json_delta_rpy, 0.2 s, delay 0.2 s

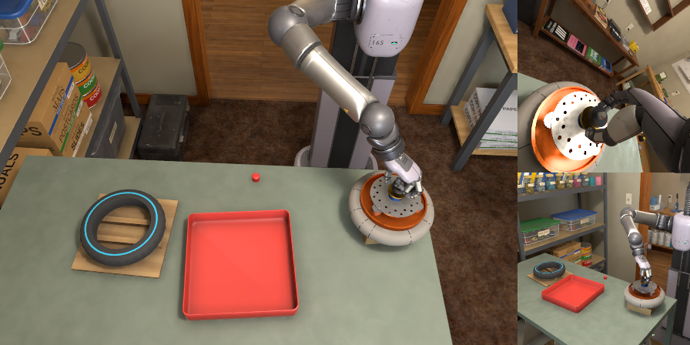R 568 -8 166, 0 -2 -100, 52 85 -1, 40, tips 13 14 104, 20 66 105, 6 66 105, -8 34 53. Base. Camera 1128 -301 984, -58 -3 -81, -5 100 0

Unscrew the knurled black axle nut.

{"arm": {"position": {"x": -0.3, "y": 0.2, "z": 0.2}, "rotation": {"roll": -0.1, "pitch": -0.2, "yaw": -17.8}, "grip": 0.50}}
